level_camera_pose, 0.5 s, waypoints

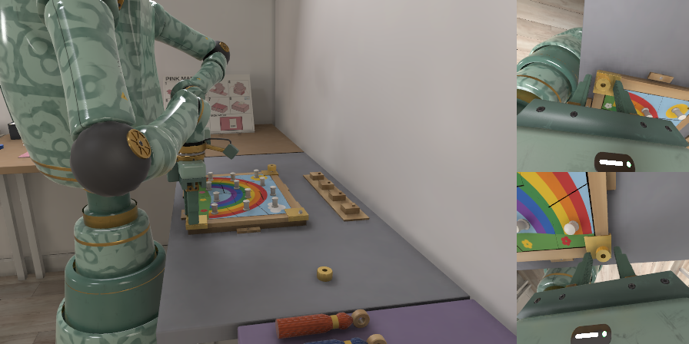R -142 314 740, -2 100 -1, 31 0 -95, 40. L -193 315 1058, 0 100 0, 99 0 14, 40. Base. Camera 357, 0 29 96, 100 1 0
R464579435498600499531500405040 L452579514500600500599500514040 B500500500

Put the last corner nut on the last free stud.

R466574434498600499538500407040 L452573515499600500598501520040
